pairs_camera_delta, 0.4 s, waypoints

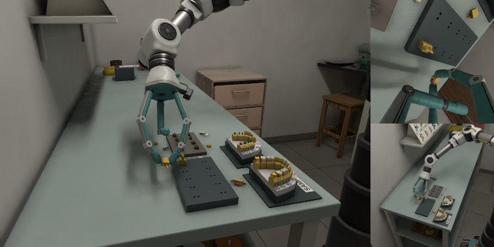R -45 71 534, 4 94 -34, 20 -34 -92, 41, tips 0 53 154, 15 4 201, -10 7 200. Base. Camera 311, -1 -93 -36

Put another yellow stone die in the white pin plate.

position x=+62 y=-42 z=+44 rotation rx=+30.2 ry=-31.3 rz=+8.4 grip=-15 thumb thumb_x=+0 thumb_y=+1 thumb_z=+0 index index_x=-5 index_y=+0 index_z=-1 middle middle_x=+6 middle_y=-1 middle_z=-2 | base forward=+0 left=+0 turn_left=+0.0
